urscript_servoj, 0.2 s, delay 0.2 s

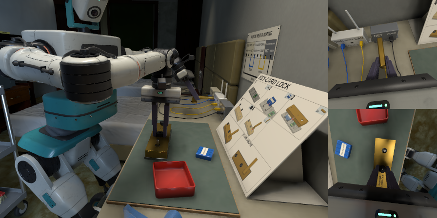R joints 87 18 -84 104 -92 96 164, 389 -19 57, 0 0 -100, -98 -22 0, 24. L joints 108 92 -104 135 -117 75 61, 435 401 104, 55 14 -82, 26 -97 0, 21. Torso joints 237. Base. Camera 609 -606 344, -32 90 -30, 94 35 4
servoj([1.5184, 0.3071, -1.4665, 1.8236, -1.5983, 1.6695, 2.8646]) # right
rq_move(206) # right
servoj([1.8863, 1.6091, -1.8167, 2.3490, -2.0492, 1.3085, 1.0594]) # left
rq_move(212) # left
set_torso([0.237])
set_base([0.000, 0.000, 0.0000])

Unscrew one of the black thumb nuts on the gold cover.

servoj([1.5184, 0.3069, -1.4666, 1.8239, -1.5988, 1.6695, 2.8757]) # right
rq_move(227) # right
servoj([1.8864, 1.6101, -1.8162, 2.3506, -2.0503, 1.3087, 1.0600]) # left
rq_move(232) # left
